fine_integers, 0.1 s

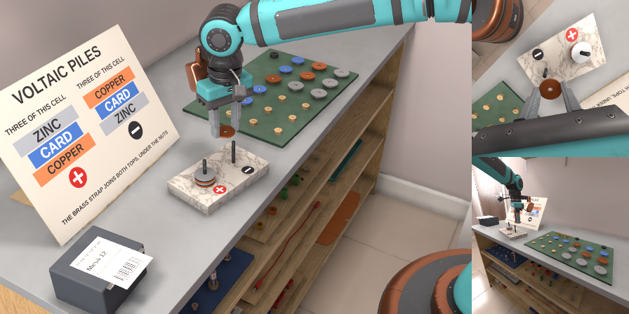R 587 375 108, 0 -1 -100, 14 99 -1, 40. Camera -182 1039 775, 60 -54 -59, -67 -75 1
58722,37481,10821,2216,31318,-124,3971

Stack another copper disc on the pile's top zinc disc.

56011,44227,10721,2224,31362,-21,2992
